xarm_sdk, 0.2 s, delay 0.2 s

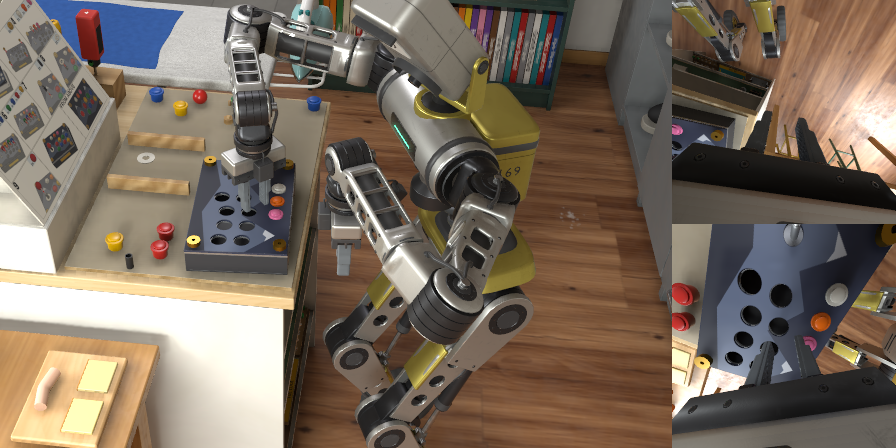R 368 -77 962, 0 0 -100, -95 -30 0, 30. L 279 179 1017, 0 0 -100, 29 96 0, 34. Base. Camera 677 1253 2071, -26 -72 -65, -95 31 4
right.set_servo_cartesian([368.3, -77.4, 962.0, 179.9, 0.2, -72.6])
right.set_gripper_position(232)
left.set_servo_cartesian([278.6, 179.1, 1016.7, -180.0, 0.1, 163.3])
left.set_gripper_position(264)
base.move(0.0, 0.0, 0.0)

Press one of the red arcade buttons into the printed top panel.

right.set_servo_cartesian([480.5, -108.8, 953.3, 180.0, 0.1, -72.7])
left.set_servo_cartesian([278.9, 179.1, 1016.4, -180.0, 0.0, 163.3])
